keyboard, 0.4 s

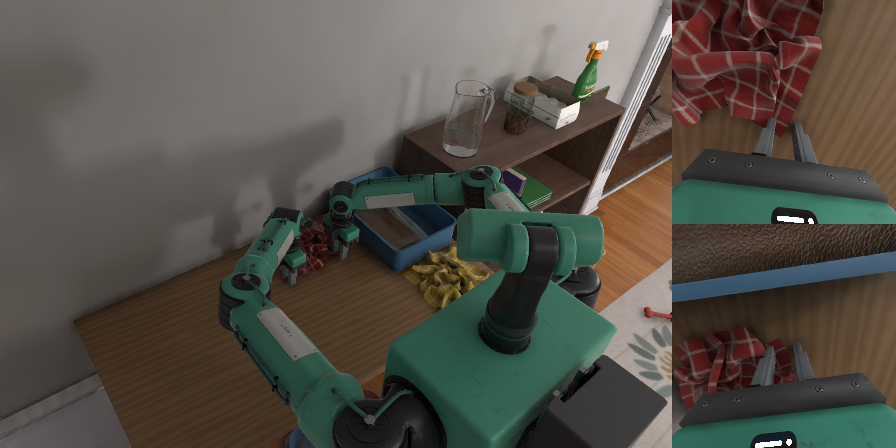R 53 1145 1173, -1 100 0, 63 1 -78, 26. L -90 1144 1066, 0 100 1, 62 0 -79, 25. Base. Camera 1158, 3 66 75, 100 -4 0

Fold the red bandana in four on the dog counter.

R> a1 f3 w1 x4 L> f2 x3
